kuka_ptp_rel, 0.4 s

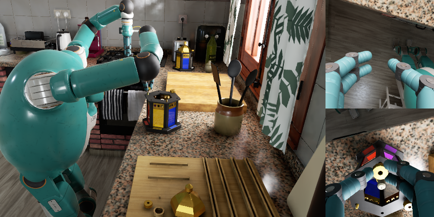R joints 113 28 -63 92 -78 100 -158, 386 69 189, 1 2 -100, 36 93 2, 14, tips 0 -17 145, 12 14 146, -12 14 146. L joints 103 108 -54 118 -56 112 -46, 299 370 281, 0 0 -100, 1 -100 0, 24, tips 0 21 146, 12 -20 146, -12 -20 147. Torso joints 466. Base. Camera 302 -1084 580, 12 91 -40, 99 -12 3

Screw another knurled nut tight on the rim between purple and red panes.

R: PTP_REL {A1 -0.28, A2 -0.38, A3 -0.30, A4 0.01, A5 -0.40, A6 -0.36, A7 0.15}
R: GRIP(0.0)
R: SET_thumb({thumb_x 0.0, thumb_y 1.1, thumb_z -0.7})
R: SET_index({index_x 0.0, index_y -1.0, index_z 0.2})
R: SET_middle({middle_x 0.0, middle_y -1.2, middle_z -0.8})
L: PTP_REL {A1 -0.04, A2 0.08, A3 -0.03, A4 -0.01, A5 -0.01, A6 -0.04, A7 -0.11}
L: GRIP(23.7)
